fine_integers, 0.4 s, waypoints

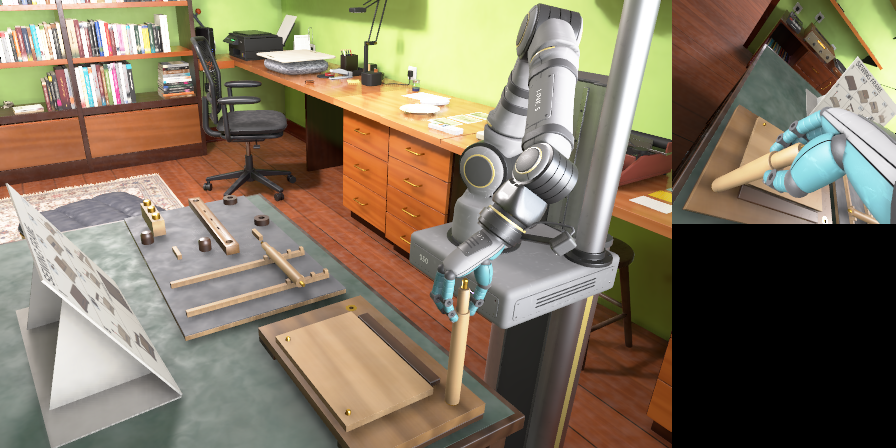R 360 269 190, -1 0 -100, 96 -29 -1, 15, tips 11 23 104, 20 51 105, 5 50 105. Base. Camera 823 752 620, -44 -80 -42, -88 48 0
35957,26948,19031,-25164,-18692,45,1454,1117,2341,10411,2002,5144,10515,525,4965,10474,0,0,0

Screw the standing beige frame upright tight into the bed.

35888,27376,18819,-31245,-3831,-47,41,1642,4094,9907,1829,4496,10253,514,4515,10234,16,29,-2
